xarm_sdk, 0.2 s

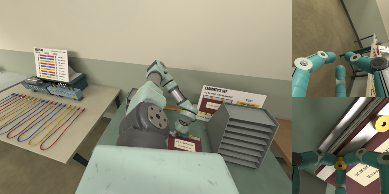R -175 -426 87, 0 0 -100, 0 100 0, 15, tips 0 -16 132, 13 7 132, -13 8 131. L 461 286 162, 94 0 -34, 34 0 94, 17, tips 0 17 147, 14 -9 147, -15 -8 147. Base. Head -86 42. Camera 27 -85 726, 5 -74 -67, -100 -7 0
right.set_servo_cartesian([-174.6, -426.4, 87.0, -179.8, -0.1, 179.8])
right.set_gripper_position(89)
right.move_thumb(0.0, -15.8, 131.6)
right.move_index(13.5, 7.0, 131.9)
right.move_middle(-13.2, 8.0, 131.4)
left.set_servo_cartesian([461.1, 286.3, 161.8, 109.7, -0.1, 90.1])
left.set_gripper_position(104)
left.move_thumb(0.0, 16.8, 146.7)
left.move_index(14.2, -8.6, 146.6)
left.move_middle(-14.6, -8.2, 146.6)
base.move(0.0, 0.0, 0.0)
head.move(-85.9, 41.9)

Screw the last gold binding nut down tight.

right.set_servo_cartesian([-174.2, -426.2, 88.1, -179.8, -0.1, 141.8])
right.set_gripper_position(3)
right.move_thumb(0.0, -12.3, 129.5)
right.move_index(6.6, 3.9, 128.0)
right.move_middle(-7.4, 4.0, 127.7)
left.set_servo_cartesian([461.5, 286.4, 161.6, 109.7, 0.1, 90.1])
left.set_gripper_position(101)
left.move_thumb(0.0, 17.2, 146.1)
left.move_index(14.1, -8.6, 146.9)
left.move_middle(-14.7, -8.2, 146.6)
base.move(0.1, 0.0, 0.0)
